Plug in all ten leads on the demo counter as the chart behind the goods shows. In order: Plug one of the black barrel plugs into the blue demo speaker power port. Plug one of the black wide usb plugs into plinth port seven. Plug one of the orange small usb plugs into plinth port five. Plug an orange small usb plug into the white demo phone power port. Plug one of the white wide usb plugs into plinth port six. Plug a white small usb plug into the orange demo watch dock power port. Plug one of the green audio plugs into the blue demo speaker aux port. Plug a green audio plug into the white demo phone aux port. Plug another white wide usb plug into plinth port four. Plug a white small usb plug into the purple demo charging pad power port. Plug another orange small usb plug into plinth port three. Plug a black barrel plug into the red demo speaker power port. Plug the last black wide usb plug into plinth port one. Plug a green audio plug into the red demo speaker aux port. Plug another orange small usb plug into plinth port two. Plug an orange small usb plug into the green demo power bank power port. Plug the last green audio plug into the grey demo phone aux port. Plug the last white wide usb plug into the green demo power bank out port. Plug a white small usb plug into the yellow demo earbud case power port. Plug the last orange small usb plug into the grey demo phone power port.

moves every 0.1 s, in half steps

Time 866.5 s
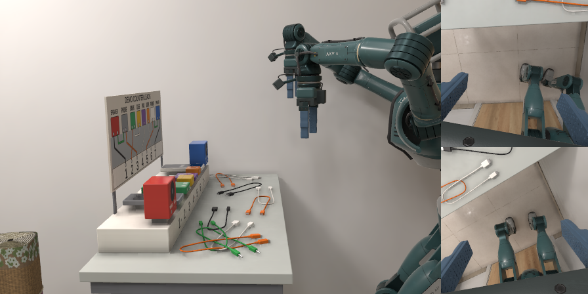C508 R564514662500600500537501593110e621493698 L560537570499600500536500593110e603488509

hold
B501501501
B505505504
B510511508
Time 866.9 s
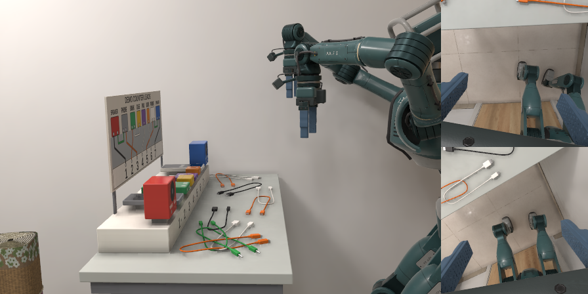C508 R563514660500600499536501593110e619493698 L559537569499600500536500593110e603488508

B515517512
B519521516
B522525519
B525529522
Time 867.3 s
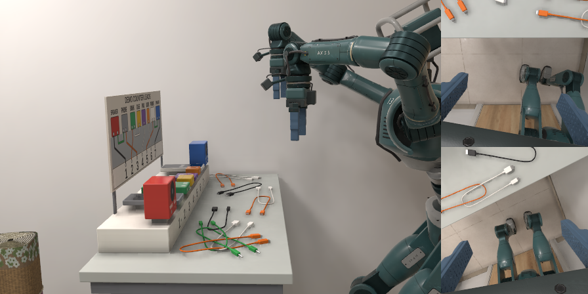C508 R548514648500600499531501595110e605493690 L549537557499600500531500595110e597488500

B528532524
B530534525
B531536527
B532537527
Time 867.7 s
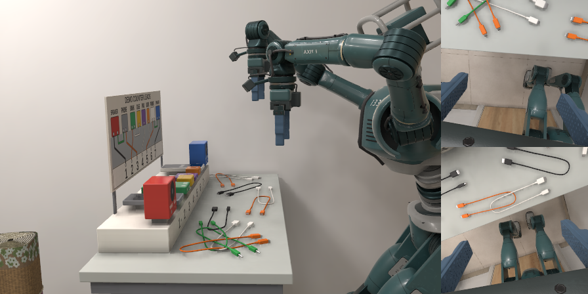C508 R528514628500600499523501597110e581493675 L536537537499600500523500597110e588489485

B532537527
B531536527
B529534525
B527531523
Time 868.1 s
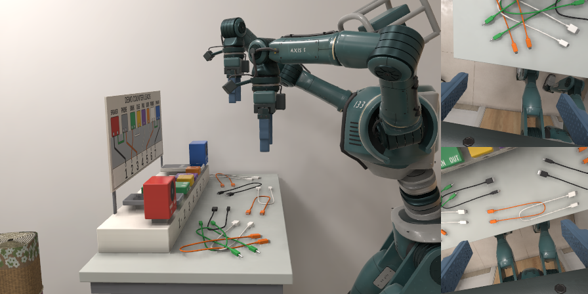C508 R509514606500600500515500599110e558493657 L524537516499600500515500599110e581489468

B524527521
B521524518
B518520515
B513515511
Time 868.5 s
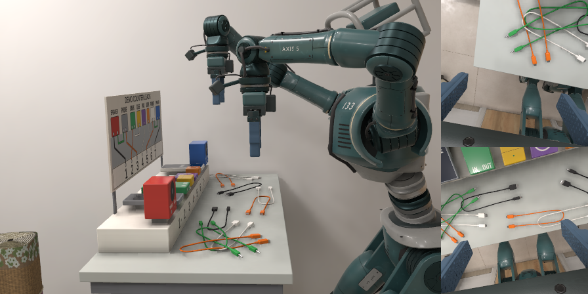C508 R497515592500600500510500599110e543493643 L517537502499600500510500599110e576489456

B508509507
B504504503
hold
hold
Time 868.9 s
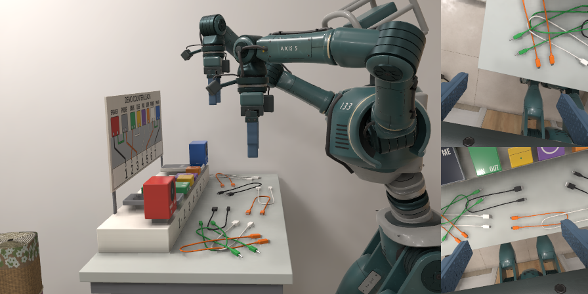C508 R496514589500600500509500600110e539493640 L516537500499600500509500600110e575489453

hold
hold
hold
R499500515500492500460e506494515
R500500534500484500460e512488532
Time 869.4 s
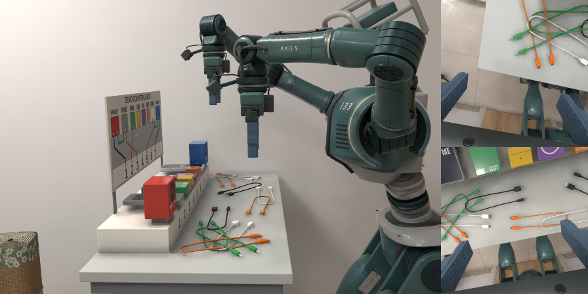C508 R496515590500600499507501600105e540493641 L516537500499600500509500600110e575488453

R501500562500472500460e523480554
R500498584500460500460e533476568
R499498598499454502460e540478574
R499500602501450503460e543480571
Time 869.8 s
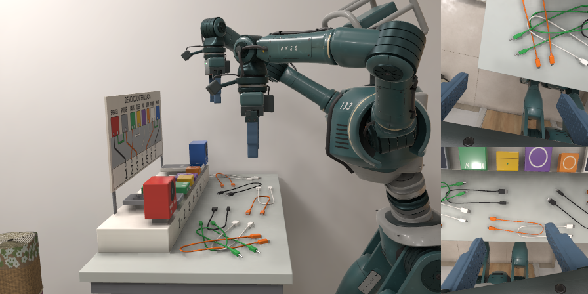C508 R496514607499600499480501598069e547488655 L516537500499600500509500600110e575489453

R501500603502450501460e544484565
R502500601500450500461e536498560
R500508600500450500500e528516561
R498522597500452500500e529518556
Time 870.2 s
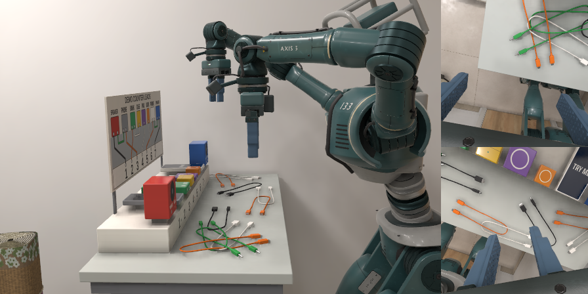C508 R496515630498600498445500583033e555488669 L516537500499600500509500600110e575488453

R498550579500462500500e528522554
R502572556500472500500e522532551
R502590530500484500500e513540543
R500600513502494501500e506542535
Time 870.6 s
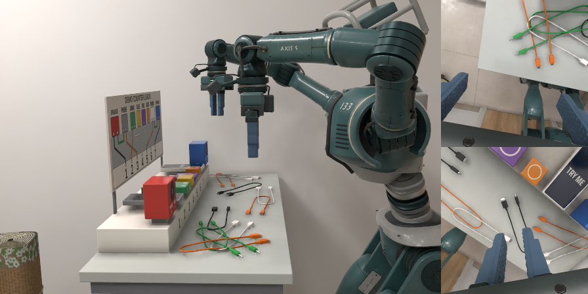C508 R497530643498600498428500569021e560495680 L516537500499600500509500600110e575489453

R500602504e502540526
R500602500500500500500
R501602498
R502600501
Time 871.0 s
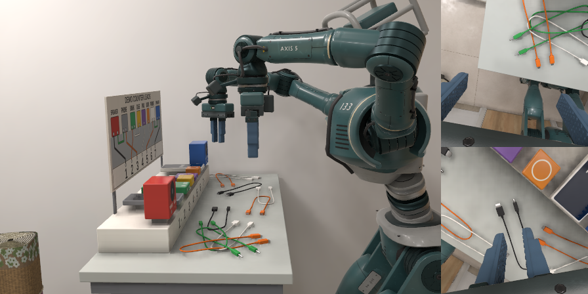C508 R496553643498600498427500569021e559504685 L516537500499600500509500600110e575489453

R502590501
R501576498
R501554498
R500532500
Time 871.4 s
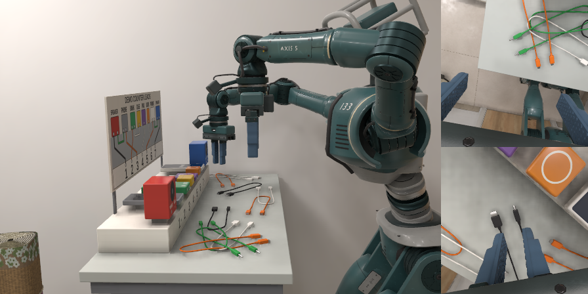C508 R497569643498600498427500569021e559511687 L516537500499600500509500600110e575489453

R500514500
hold
R500500500
hold
R500502500
R501514503496498503500
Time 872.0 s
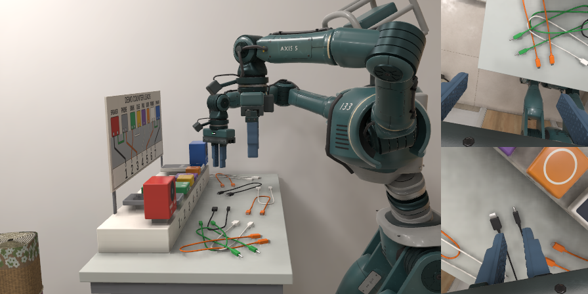C508 R497571643498600498427500569021e558512687 L516537500499600500509500600110e575489453

R500530504492496507500
R501548507488494509500
R502560508485494510500e526530528
R501562507487494511500e525530525
